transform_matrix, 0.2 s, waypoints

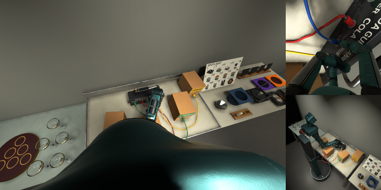R 469 -170 939, 53 6 -85, 84 11 53, 40, tips 0 29 106, 24 14 153, -24 14 153. Base. Camera 97 -14 1709, 50 -10 -86, -20 -98 0
matrix: -0.126 0.839 0.529 0.469 0.992 0.112 0.060 -0.170 -0.009 0.532 -0.847 0.939; gripper: 0.040; thumb: 0.000 0.029 0.106; index: 0.024 0.014 0.153; middle: -0.024 0.014 0.153
base: 0.000 0.000 0.000

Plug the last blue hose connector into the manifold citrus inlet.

matrix: -0.047 0.772 0.634 0.467 0.999 0.043 0.021 -0.167 -0.011 0.635 -0.773 0.970; thumb: 0.000 0.030 0.106; middle: -0.024 0.014 0.152
